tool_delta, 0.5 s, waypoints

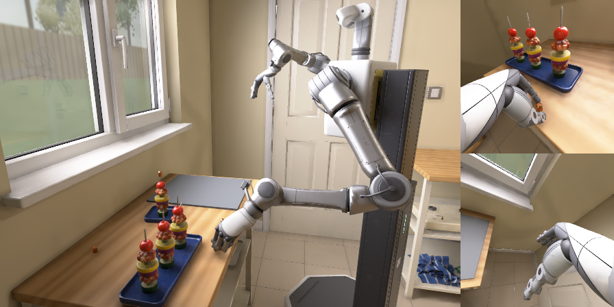R 165 106 1566, 0 100 0, -73 0 69, 104, tips 9 -10 133, 25 112 135, 7 113 135, -11 113 131. L -33 519 831, -30 91 30, 72 0 70, 13, tips 15 -29 134, 17 -69 136, 7 -47 80, -11 -43 71. Base. Camera 536, 0 26 97, 100 1 0

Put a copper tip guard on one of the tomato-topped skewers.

R500500500500500500500 L500500501500500500488t501492500i501511500m500500500r500500500 B500500500
